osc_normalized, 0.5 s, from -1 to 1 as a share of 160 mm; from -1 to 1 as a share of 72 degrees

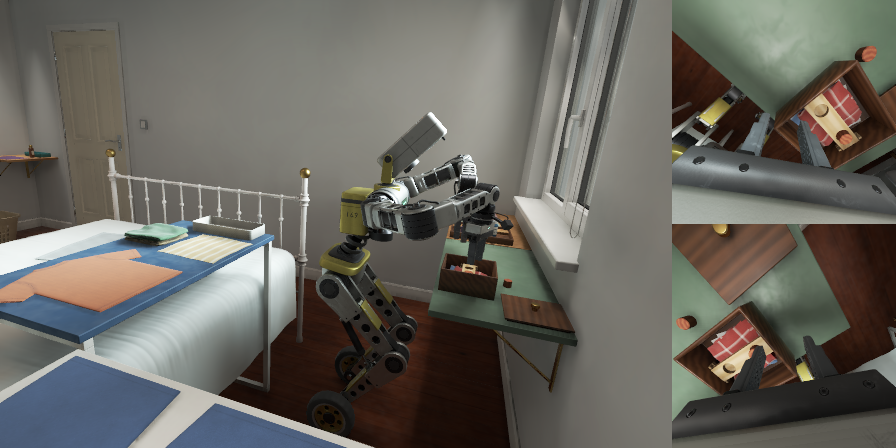R 385 -232 903, -1 -1 -100, -40 -92 1, 53. L 334 -1 904, 1 -1 -100, 53 -84 1, 40. Base. Camera 315 -1432 1287, -30 92 -26, 94 33 6

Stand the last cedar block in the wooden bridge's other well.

[0.422, 0.572, -0.070, 0.001, 0.001, -0.094, 0.07, -0.188, 0.666, 0.068, 0.004, 0.000, -0.200, 0.28, 0.000, 0.000, 0.000]
